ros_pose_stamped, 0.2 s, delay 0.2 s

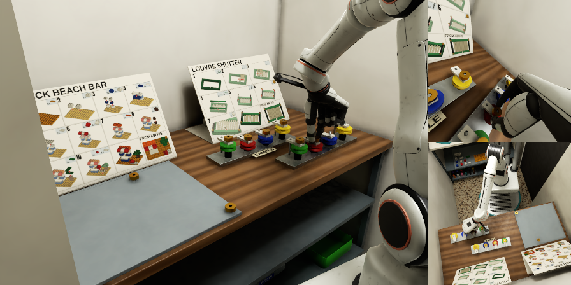R 598 -287 893, 1 0 -100, 37 -93 0, 14, tips 21 42 176, 22 90 178, 9 63 99, -14 59 89, -31 58 80. Base. Camera -155 471 1330, 81 -41 -41, -45 -89 -1
pose: {position: {x: 0.5983, y: -0.2874, z: 0.8928}, orientation: {x: 0.982, y: 0.186, z: 0.007, w: 0.001}}
gripper: {position: 0.0136}
thumb: {thumb_x: 0.0206, thumb_y: 0.0415, thumb_z: 0.1764}
index: {index_x: 0.0221, index_y: 0.0898, index_z: 0.1780}
middle: {middle_x: 0.0094, middle_y: 0.0631, middle_z: 0.0989}
ring: {ring_x: -0.0137, ring_y: 0.0588, ring_z: 0.0886}
little: {little_x: -0.0306, little_y: 0.0582, little_z: 0.0797}
base: {forward: 0.0000, left: 0.0000, turn_left: 0.000}

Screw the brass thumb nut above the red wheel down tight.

pose: {position: {x: 0.5983, y: -0.2874, z: 0.8930}, orientation: {x: 0.983, y: 0.186, z: 0.007, w: 0.001}}
gripper: {position: 0.0029}
thumb: {thumb_x: 0.0010, thumb_y: 0.0501, thumb_z: 0.1768}
index: {index_x: 0.0415, index_y: 0.0828, index_z: 0.1785}
middle: {middle_x: 0.0093, middle_y: 0.0630, middle_z: 0.0989}
ring: {ring_x: -0.0138, ring_y: 0.0588, ring_z: 0.0887}
little: {little_x: -0.0303, little_y: 0.0582, little_z: 0.0797}
base: {forward: -0.0001, left: -0.0001, turn_left: 0.000}
